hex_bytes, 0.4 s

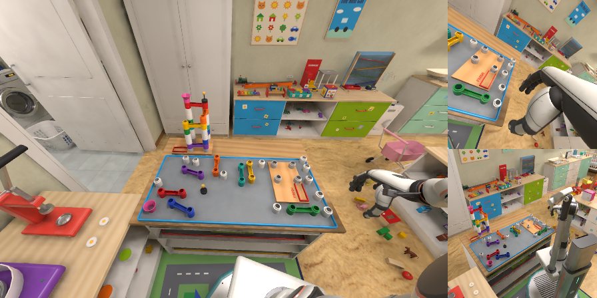R 526 541 302, 0 100 0, 23 0 97, 89, tips 22 11 177, 34 119 178, 9 124 178, -14 57 94, -30 55 84. Base. Camera 1536, 0 68 74, 100 0 0

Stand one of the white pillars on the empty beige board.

89488AA0A8057ED7459428008938008007718007FF743801800800800800800800800800800
